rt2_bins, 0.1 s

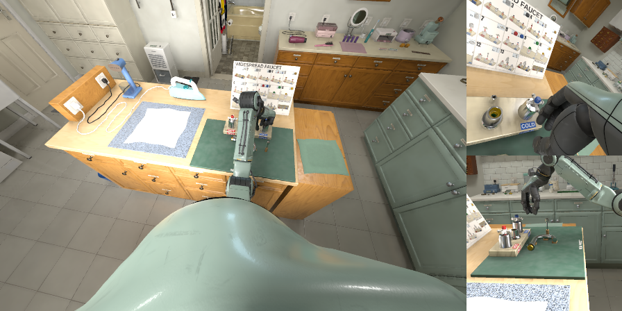R 662 -265 151, 0 0 -100, 48 -88 0, 20, tips 20 36 148, 31 76 150, 8 76 150, -13 48 79. Camera 100 -13 762, 55 -10 -83, -18 -98 0

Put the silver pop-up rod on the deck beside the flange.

0 121 125 126 128 128 128 217 128 128 128 128 128 128 128 128 128 128 128 128
